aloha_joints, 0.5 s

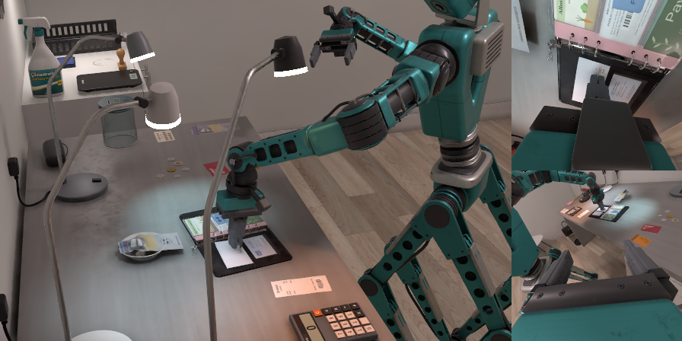R joints 42 35 -24 97 -65 86 -47, 432 -93 254, -18 92 -34, 98 14 -15, 94. L joints 12 88 -36 91 80 -61 -30, 355 563 22, 8 11 -99, -57 -81 -14, 2. Torso joints 139. Camera -439 1765 905, 47 -77 -44, -86 -51 -3
[0.208, 1.544, -0.635, 1.590, 1.400, -1.069, -0.522, 0.02, 0.724, 0.613, -0.425, 1.692, -1.137, 1.506, -0.821, 1.00, 0.139]

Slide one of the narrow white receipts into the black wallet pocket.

[0.217, 1.536, -0.627, 1.576, 1.439, -1.104, -0.553, 0.40, 0.725, 0.613, -0.425, 1.692, -1.137, 1.506, -0.820, 1.00, 0.139]
